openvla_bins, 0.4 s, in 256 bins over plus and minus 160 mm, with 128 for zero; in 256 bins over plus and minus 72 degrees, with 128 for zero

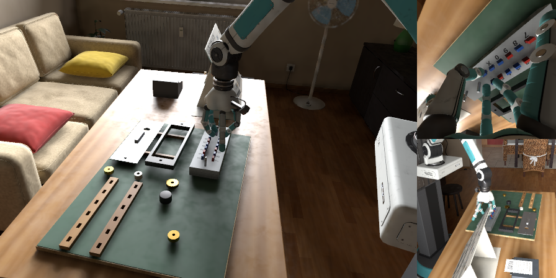R 34 -23 1012, -5 85 53, -96 -19 21, 25, tips 0 -20 147, 112 -36 130, 12 17 147, -12 16 147, -111 -36 131. Base. Camera 591, 5 -85 -53

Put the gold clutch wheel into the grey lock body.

95 142 79 129 119 123 52 128 126 128 128 128 128 129 129 128 127 130 128 128 128 128 128 128 128
